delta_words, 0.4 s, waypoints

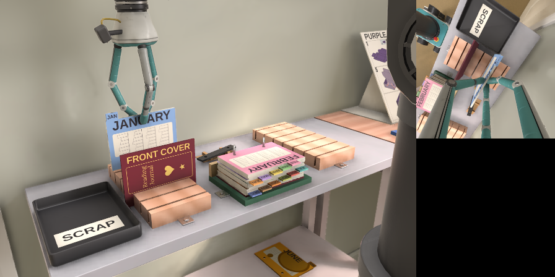R -139 214 698, 0 100 0, -52 0 85, 0, tips 0 -7 199, 5 4 199, -3 4 199. Base. Camera 1144, -1 35 94, 100 2 0

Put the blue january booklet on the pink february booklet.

R right 15 up 111 away 1 tipnear 6 cw 14 tipleft 11 open 21t500519492i480486490m521484488
